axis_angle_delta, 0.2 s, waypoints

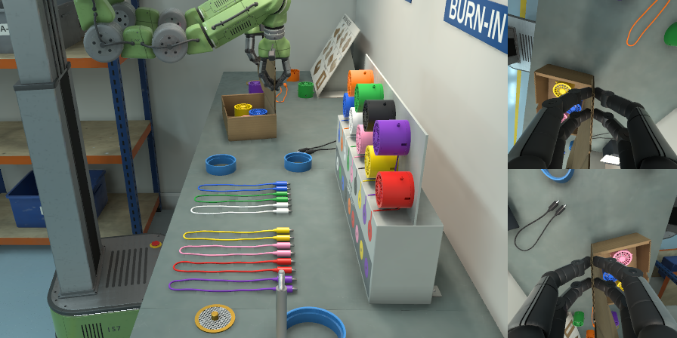R 578 -158 188, 5 17 -99, -97 26 0, 0, tips 18 -6 146, 18 7 146, -18 7 145, -18 -6 145. L 585 136 189, 4 -17 -98, 98 22 0, 0, tips 18 7 146, 18 -6 146, -18 -7 146, -18 6 146. Base. Camera 289 -1610 608, 13 89 -43, 99 -16 -2

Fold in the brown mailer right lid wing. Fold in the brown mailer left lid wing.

right position: -0.6 0.3 0.0; rotation: 0.00 0.01 -1.00 9.5; thumb: 0.0 1.7 -0.9; index: 0.0 -2.4 -1.4; middle: 0.0 -2.3 -1.2; ring: 0.0 2.2 -1.3
left position: -0.5 -0.2 0.0; rotation: 0.00 0.01 1.00 9.5; thumb: 0.0 -1.5 -0.8; index: 0.0 2.3 -1.3; middle: 0.0 2.3 -1.3; ring: 0.0 -2.3 -1.3
base: 0.0 0.0 0.0
